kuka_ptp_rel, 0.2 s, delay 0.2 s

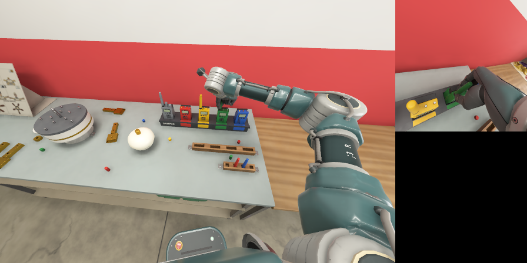R joints 86 44 -88 96 49 -95 112, 629 -214 953, 14 8 -99, 52 -86 1, 1, tips 15 35 124, 17 57 125, 7 45 63, -10 42 56, -22 41 51. Torso joints 663. Base. Head -9 50. Camera 130 -16 1379, 63 -10 -77, -16 -99 0

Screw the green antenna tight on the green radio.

PTP_REL {A1 1.95, A2 -4.91, A3 -2.74, A4 -8.60, A5 7.07, A6 -4.78, A7 11.75}
GRIP(0.0)
